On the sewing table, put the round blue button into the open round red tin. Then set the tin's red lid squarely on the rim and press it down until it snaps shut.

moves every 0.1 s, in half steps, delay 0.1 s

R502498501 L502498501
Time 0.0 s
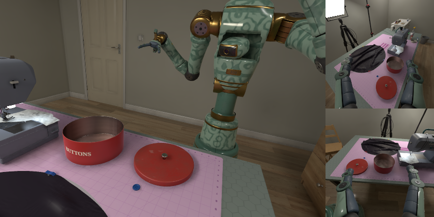C521 R483505450470533411405488528083t500451596i500549597e543533489 L538462362408530474477511597083t500550596i500451597e614499363

R502502501 L502502501
R502514501e503512505 L503514502e493522502
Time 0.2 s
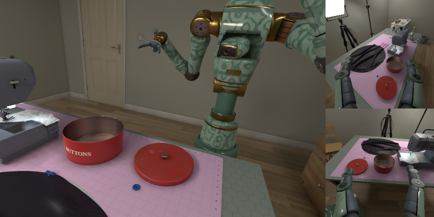C521 R483505450470533411405488528083t500451596i500549597e543533489 L538462362408530474477511597083t500550596i500451597e614499363

R502530501e504526511 L503530502e489542501
R502544501e507536511 L502544501e489554501
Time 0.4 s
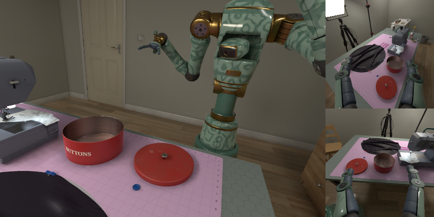C521 R483508450470533411405488528083t500451596i500549597e543534489 L538464362408530474476510597083t500550596i500451597e614500363

R502552501e510540503 L502554501e492560504
R503550502e510540500 L502550501e492558504
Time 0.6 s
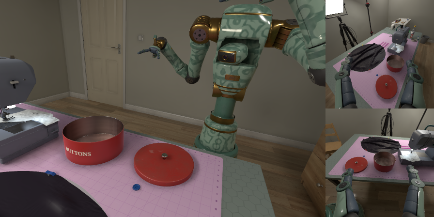C521 R483513450470533411405488528083t500451596i500549597e544538490 L538470362408530475477510597083t500550596i500451597e612506363

R503546502e507538501 L502544501e492552501
R502540501e503538502 L502540501e493546499
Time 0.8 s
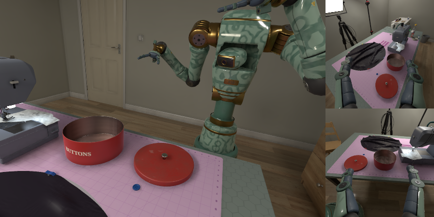C521 R483519450470533411405488528083t500450596i500549597e545542490 L538475362408530474476511597083t500550596i500451597e612513364

R502538501e500538503 L503540502e494546498
R502540501e502538501 L503540502e491548498
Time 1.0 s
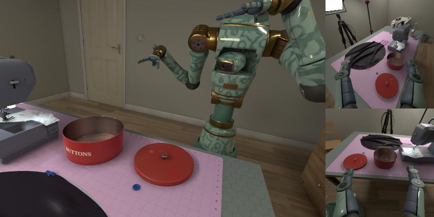C521 R483523450470533411405488528083t500451596i500549597e546546490 L538480362408530474477510597083t500550596i500451597e611518364

R502540501e502538501 L503538502e491546498
R503536502e500536503 L502536501e490544497
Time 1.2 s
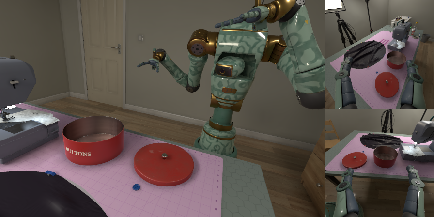C521 R483528450470533411405488528083t500450596i500549597e546550490 L538484362408530474477510597083t500550596i500451597e610523364

R502528504e497534508 L502528501e485536493
R500514503e495520509 L502512504e485522496
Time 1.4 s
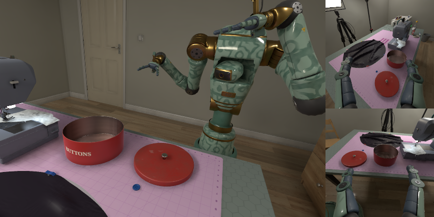C521 R483532450470533411405488528083t500450596i500549597e546554490 L538488362408530474477510597083t500550596i500451597e609528363

R502502501
hold
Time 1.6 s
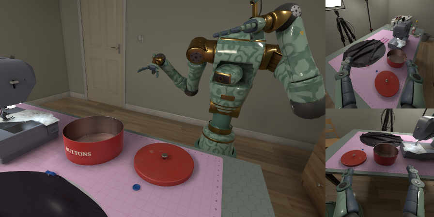C521 R483533450470533411405488528083t500450596i500549597e546557492 L538489362408530474477511597083t500550596i500451597e607530363

hold
hold
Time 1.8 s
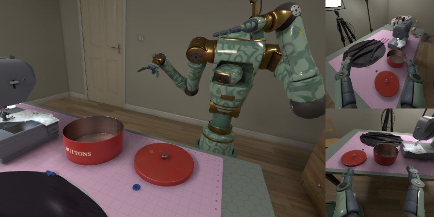C521 R483533450470533411405488528083t500450596i500549597e546557492 L538489362408530474477511597083t500550596i500451597e607530363

hold
R502500501
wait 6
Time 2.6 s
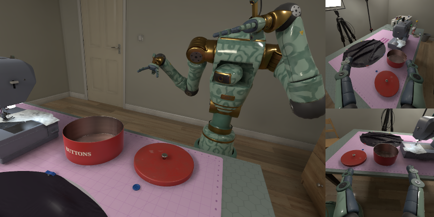C521 R483533450470533411405488528083t500450596i500549597e546557492 L538489362408530474477511597083t500550596i500451597e607530363

hold
R485508483504502498500t500501500i500498500
R469518462507502495500t500509498i500488496
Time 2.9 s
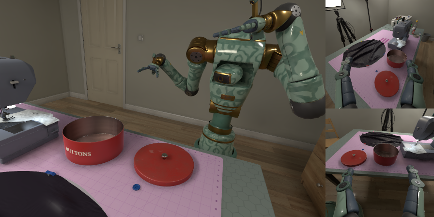C521 R483533450470534411405488528083t500451596i500549597e546557492 L538489362408530474477511597083t500550596i500451597e607530363

R457526438509502495500t500512496
R455532418513504493500t500511494i500489492
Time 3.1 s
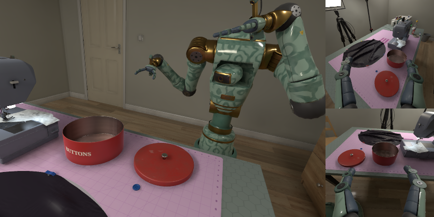C521 R479536445470537412405490528074t500456596i500541596e542557491 L538489362408530474477511597083t500550596i500451597e607530363

R461532405515506491500t500509492i500489490
R470530400515504491500t500513491i500489492
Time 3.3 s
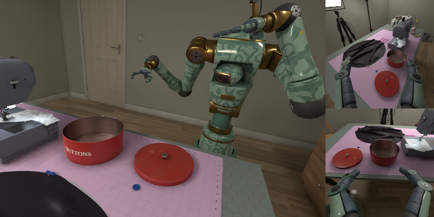C521 R474539435470543415405491529059t500464592i500534592e536559489 L538489362408530474477511597083t500550596i500451597e607530363

R481530395515504491500t500511494i500490495e434512458
R489530394515506491500i500497498e438514446
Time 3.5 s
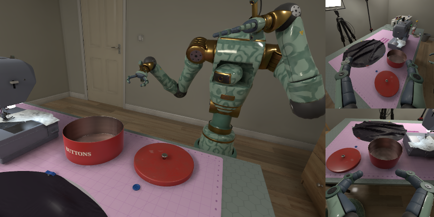C521 R471543424470548418405493530044t500472587i500527586e529559487 L538489362408530474477511597083t500550596i500451597e607530363

R498528393516506492500t500505499i500496499e440510440
R503528393516504492500t500503500e445508434
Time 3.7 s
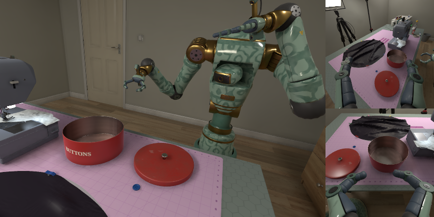C521 R470546412470553421405494532037t500476585i500524585e522561481 L538489362408530474476511597083t500550596i500451597e607530363

R508528394515504491500t500502500e452506426
R515528394515504491500e459506419
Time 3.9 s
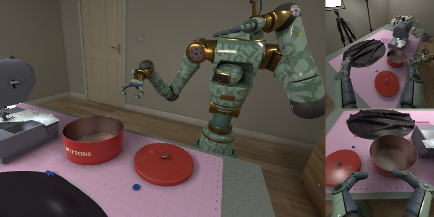C521 R470550400470559425406495533033t500478585i500522585e516562474 L538489362408530474477511597083t500550596i500451597e607530363

R519528395513504493500e469504414
R522530395513504493500e478502409
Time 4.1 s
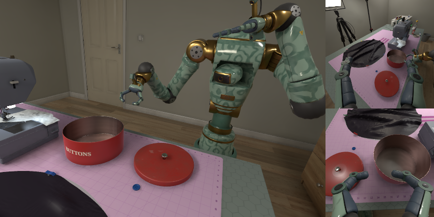C521 R471553389471564429406496534032t500478585i500522585e512562465 L538489362408530474476511597083t500550596i500451597e607530363

R527532396515504491500e488498406
R530534398515504491500e494494408
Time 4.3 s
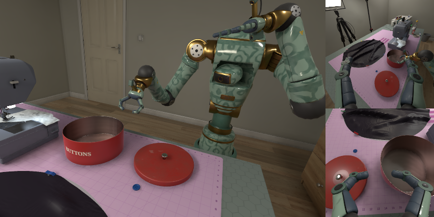C521 R474557377472568432407497536032t500478585i500522585e509563456 L538489362408530474476511597083t500550596i500451597e607530363

R531536400515504491500e484482421
R533540401515504491500e472472429
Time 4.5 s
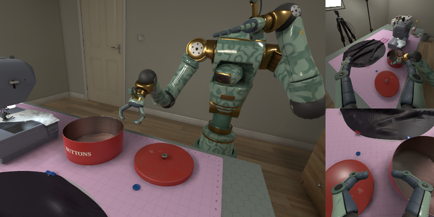C521 R477561366473573437407498537032t500478585i500522585e509562446 L538489362408530474476511597083t500550596i500451597e607530363

R533546407515504491500e471466434
R535554411513504493500e478466431
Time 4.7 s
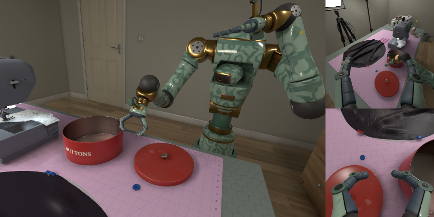C521 R480566356475577442408499539032t500478585i500522585e506559439 L538489362408530474476511597083t500550596i500451597e607530363

R533562417e489468437
R530570427e498472445
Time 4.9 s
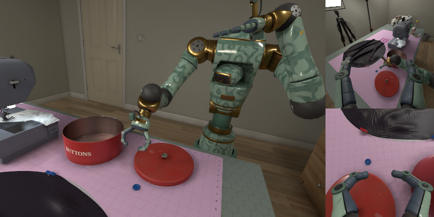C521 R484572346476580446408499540032t500478585i500522585e503555431 L538489362408530474476511597083t500550596i500451597e607530363

R525570446501500498500e501478457
R519564467e502484466
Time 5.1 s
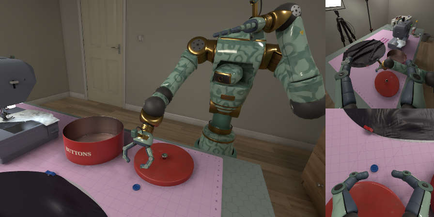C521 R487580339476580446408500540032t500478585i500522585e503553426 L538489362408530474477511597083t500550596i500451597e607530363

R511552483e502488478
R506538492e500490487
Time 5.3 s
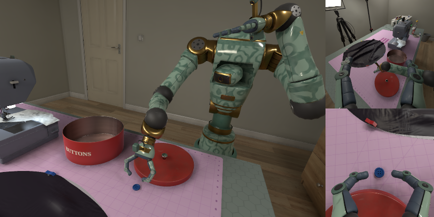C521 R488586335476581446408500540032t500478585i500522585e503551422 L538489362408530474477510597083t500550596i500451597e607530363

R501524498e497492490
R502514501e497494495
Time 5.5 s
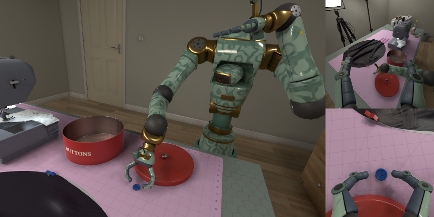C521 R489590335476581446408500540032t500478585i500522585e503550421 L538489362408530474477511597083t500550596i500451597e607530363

hold
hold
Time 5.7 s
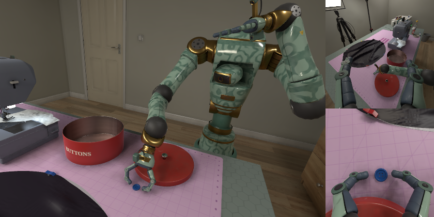C521 R489592335476581446408500540032t500478585i500522585e502549421 L538489362408530474477511597083t500550596i500451597e607530363

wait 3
R503496502
hold
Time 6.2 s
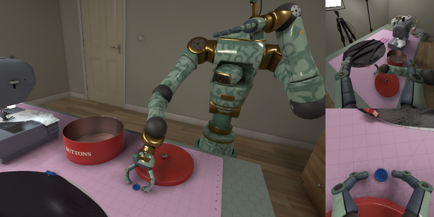C521 R489592335476581446408500540032t500478585i500522585e502549421 L538489362408530474477511597083t500550596i500451597e607530363

hold
hold
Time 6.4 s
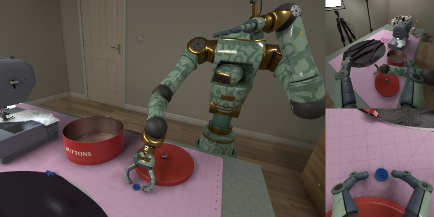C521 R489591335476581446408500540032t500478585i500522585e502549421 L538489362408530474477511597083t500550596i500451597e607530363

R502498504
R499502504
R499504504
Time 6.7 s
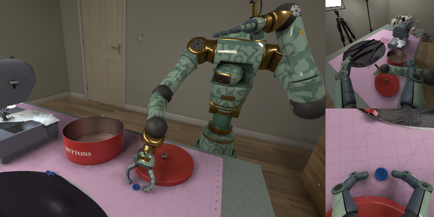C521 R489592335476581446408500540032t500478585i500522585e502549421 L538489362408530474477511597083t500550596i500451597e607530363

R500508503
R500510503
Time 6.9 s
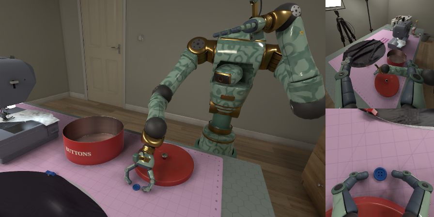C521 R488592335477581446408500540032t500478585i500522585e502550421 L538489362408530474477511597083t500550596i500451597e607530363

R500510503
R503498502t500500499i500496499
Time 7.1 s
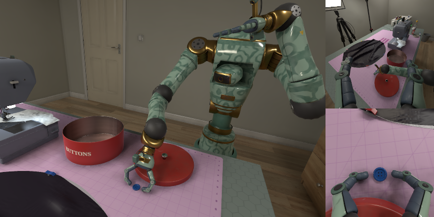C521 R488593335476581446408500540032t500478584i500522584e502550421 L538489362408530474477511597083t500550596i500451597e607530363

R503496502t500504499i500491498
Rt500507498i500487495
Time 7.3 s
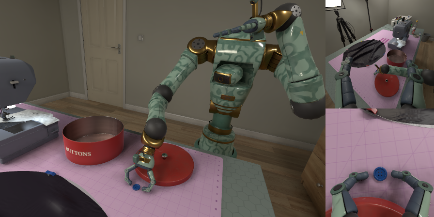C521 R489593335477581446408500540030t500478584i500520584e502550421 L538489362408530474477510597083t500550596i500451597e607530363

Rt500508498i500490496
Ri500495498
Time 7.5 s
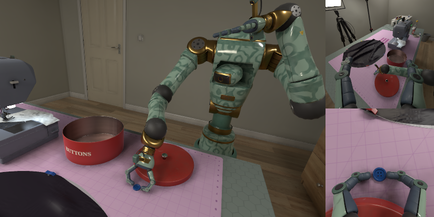C521 R488593335477581446408500540018t500483583i500512581e502550421 L538489362408530474477510597083t500550596i500451597e607530363

Ri500498501
R500498503t500492503i500512505
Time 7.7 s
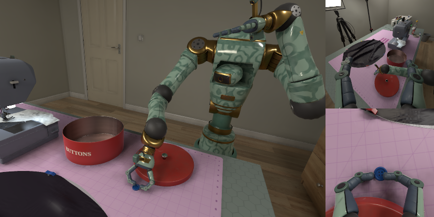C521 R488593335477581446408500540012t500487582i500509580e502550421 L538489362408530474477511597083t500550596i500451597e607530363

R500500503
Ri500513504
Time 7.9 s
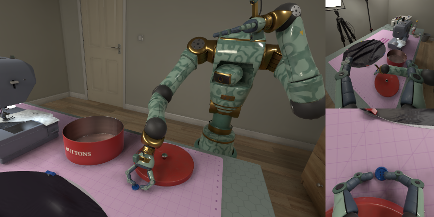C521 R488592335476581446408500540019t500483583i500513582e502550421 L538489362408530474477511597083t500550596i500451597e607530363

Ri500510503
Ri500509503
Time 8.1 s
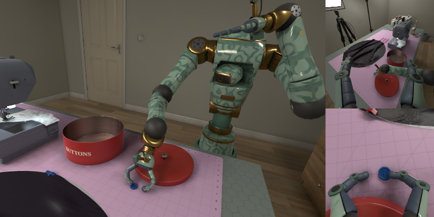C521 R488592335476581446408500540028t500479585i500518582e502549421 L538489362408530474477511597083t500550596i500451597e607530363

Ri500509503
Ri500508504
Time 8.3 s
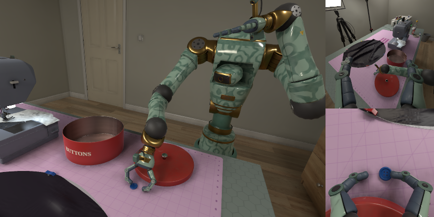C521 R488592335476581446408500540031t500478585i500521583e502549421 L538489362408530474477511597083t500550596i500451597e607530363

hold
Rt500506500i500498503
